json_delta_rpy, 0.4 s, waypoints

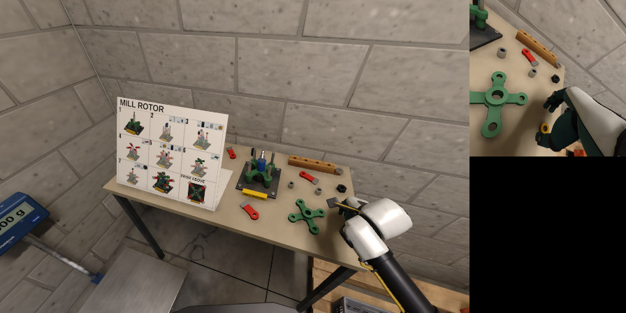R 389 -386 48, 0 0 -100, 89 -45 0, 47, tips 15 16 125, 24 78 126, 6 78 125, -10 40 66, -22 39 60. Base. Camera 87 -8 622, 74 -3 -67, -4 -100 0

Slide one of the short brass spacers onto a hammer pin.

{"arm": {"position": {"x": -13.1, "y": -14.5, "z": -11.1}, "rotation": {"roll": 0.2, "pitch": -0.1, "yaw": -4.8}, "thumb": {"thumb_x": 0.2, "thumb_y": 0.1, "thumb_z": 0.0}, "index": {"index_x": 0.0, "index_y": 0.7, "index_z": 0.1}, "middle": {"middle_x": 0.0, "middle_y": 0.1, "middle_z": 0.0}, "ring": {"ring_x": 0.0, "ring_y": 0.0, "ring_z": 0.1}, "little": {"little_x": 0.3, "little_y": 0.1, "little_z": -0.4}}}
